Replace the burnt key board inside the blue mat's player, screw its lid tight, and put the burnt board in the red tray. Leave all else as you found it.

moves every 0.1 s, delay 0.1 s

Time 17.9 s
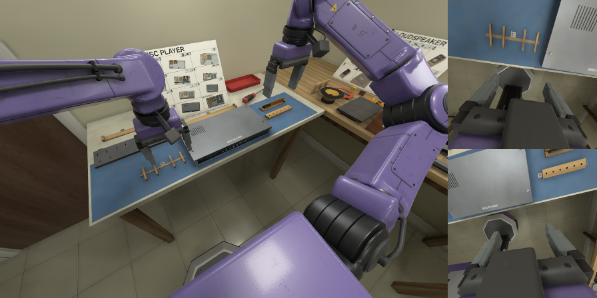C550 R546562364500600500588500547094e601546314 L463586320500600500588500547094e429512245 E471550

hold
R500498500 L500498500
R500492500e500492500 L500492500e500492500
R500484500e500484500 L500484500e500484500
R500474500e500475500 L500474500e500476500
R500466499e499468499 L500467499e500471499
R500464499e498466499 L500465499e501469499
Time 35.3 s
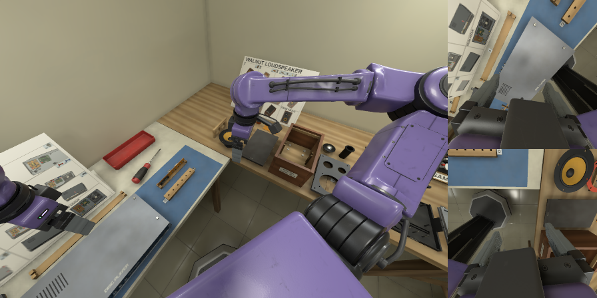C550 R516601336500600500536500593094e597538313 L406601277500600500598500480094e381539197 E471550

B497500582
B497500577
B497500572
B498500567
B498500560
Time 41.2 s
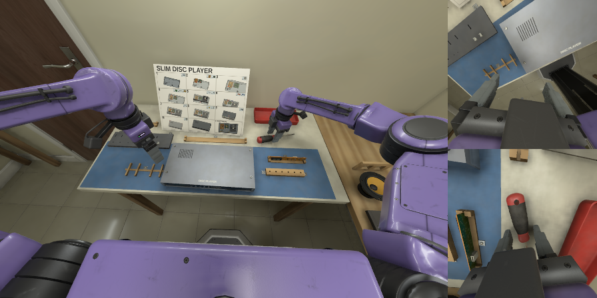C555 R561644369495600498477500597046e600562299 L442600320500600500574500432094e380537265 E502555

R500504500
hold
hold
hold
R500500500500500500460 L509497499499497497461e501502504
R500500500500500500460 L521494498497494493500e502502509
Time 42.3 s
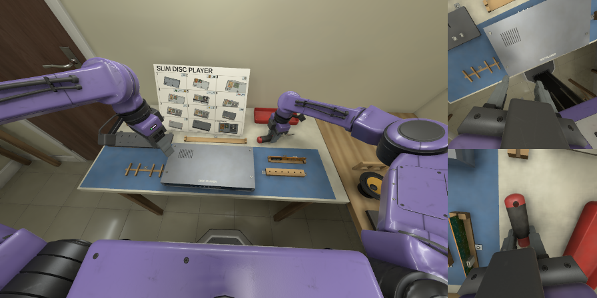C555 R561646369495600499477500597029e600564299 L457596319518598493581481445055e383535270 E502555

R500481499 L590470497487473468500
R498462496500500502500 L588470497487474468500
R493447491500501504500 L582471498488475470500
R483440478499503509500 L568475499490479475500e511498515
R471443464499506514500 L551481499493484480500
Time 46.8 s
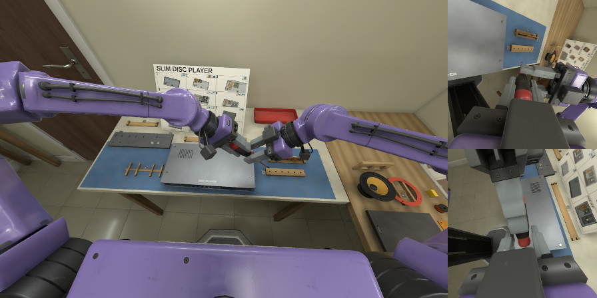C555 R519600317430571506508500600053e627557267 L517595317571571495570429495030e404529290 E502555

R500500500
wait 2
R503497500
R508491499
R520481499
R535470497
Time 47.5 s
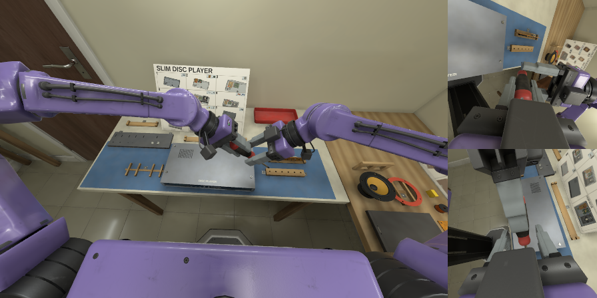C555 R520599317430571506508500600055e627557266 L517595317571571495570429495030e404529290 E502555

R554465495
R572467493
R588475490
R600483488
R607489487 L501499500502503501500
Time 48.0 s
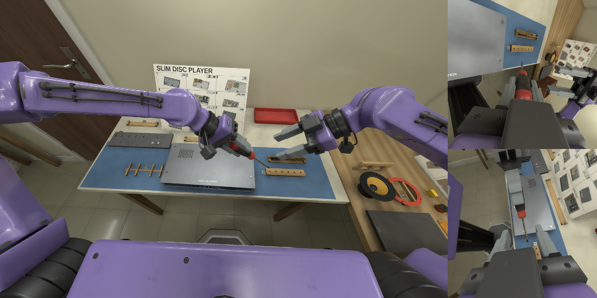C555 R543588315430571506508499600055e633564250 L517595317571570495570429495030e404529290 E502555

R608493486499499500500 L501498499506507501500
R597495487 L502497499515517503500
R578497490 L502496498526529505500
R553498493 L503495498535541508500
R530500496 L503493498541549509500e510504511
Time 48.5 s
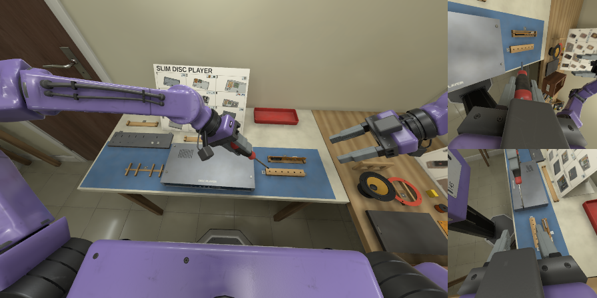C555 R577585310429570506508499600055e634578231 L517594317568573494570433477030e405529291 E502555

R514500498 L504492498543554510500e512506513
L504493498542557510500
R502500500 L505493498541559510500
L506494498539561510500
L506494497536563510500
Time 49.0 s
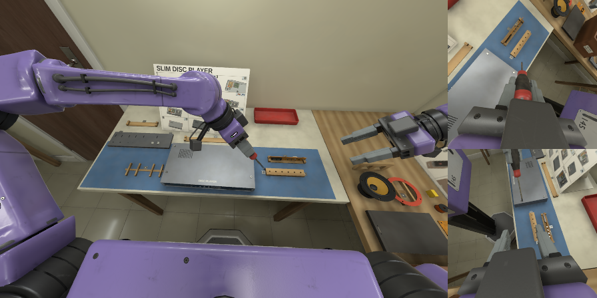C555 R585585309430571505508500600055e634579230 L519592315552585494527477406030e410531295 E502555

L507495497534564511500e523509517
Re500497498 L507496497531566511500e525511518
L507497498529567511500e527512518
L507497497526568511500e528512517
L507498497523568511500e530512516
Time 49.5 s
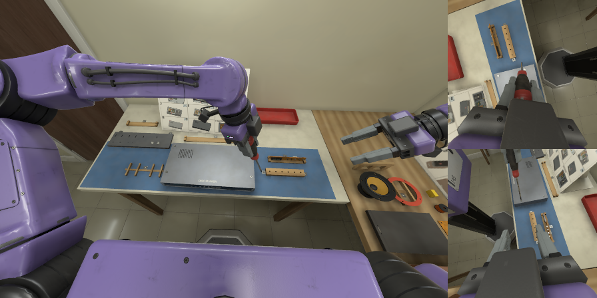C555 R585585309430571505507500600055e634579230 L521590314535594496446516418030e419534301 E502555

L508499497521569511500e531513515
L508500497518570511500e533514514
L509500497516571512500e534515513
L509501497513571512500e535516512
L508502498510569512500e535515510
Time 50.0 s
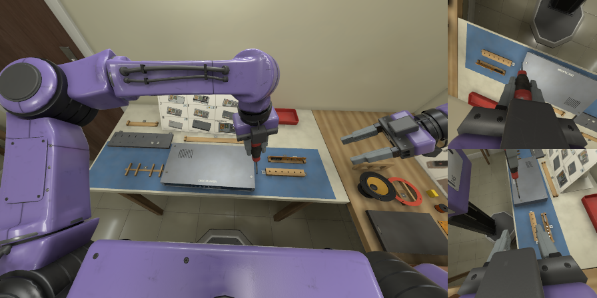C555 R585585309430571505507500600055e634578230 L524590313516599497401516498030e431539307 E502555

L508504498507565511500e533516509
L506506498505554509500e527516507
L504510498504539507500
L502511499503523504500
L501510500501512502500
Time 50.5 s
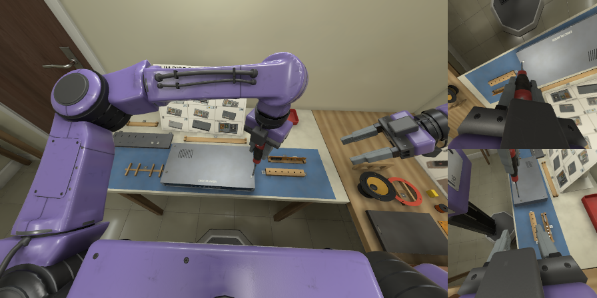C555 R585585309430571505507500600055e634578230 L527592313501600499426501567030e442545310 E502555

hold
L500503500
L500501500500500500500
hold
hold
hold
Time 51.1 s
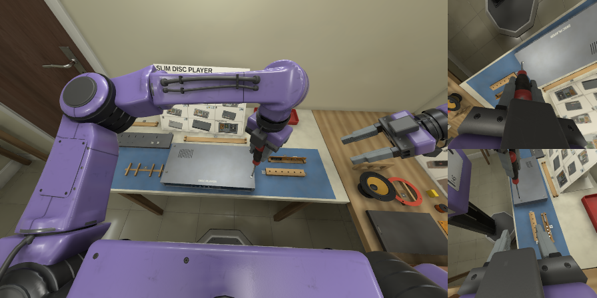C555 R585585309430571505507500600055e634578230 L527594313500600500430500572030e443547311 E502555

L500505503
L501511506
L501514507
L501513505
L500512502
L500511500500496500500
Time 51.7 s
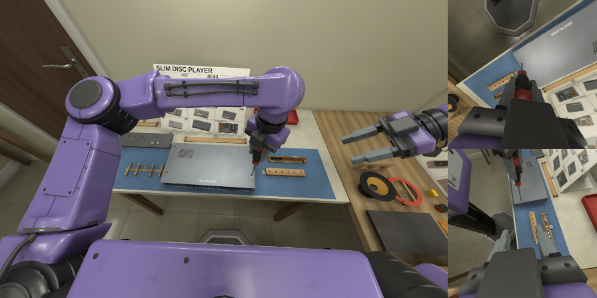C555 R585585309430571505507500600055e634578230 L528598314500600500430500572030e444549312 E502555

L499509499500475500500e499496499
L498506499500451500500e498480493
L498506499500430500500e498471489
L498506498499420500500e500465485
L499506498499416500500e503463482
